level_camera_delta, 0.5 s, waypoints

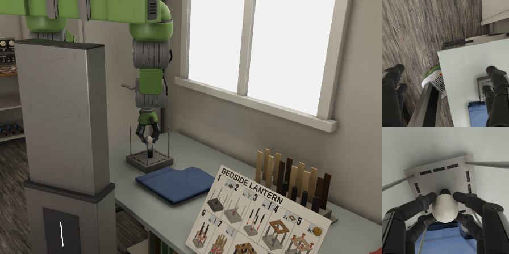R -184 704 1725, 3 100 -1, 85 -2 53, 24, tips 19 -20 146, 18 20 145, -18 18 145, -18 -19 145. L -573 487 1777, 1 100 0, 87 0 49, 126, tips 18 74 147, 18 -74 147, -18 -74 147, -18 74 147. Base. Camera 826, 1 34 94, 100 -4 0

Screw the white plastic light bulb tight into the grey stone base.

R502494495500500501486t499505498i502490498m502494499r502506499 L500500500
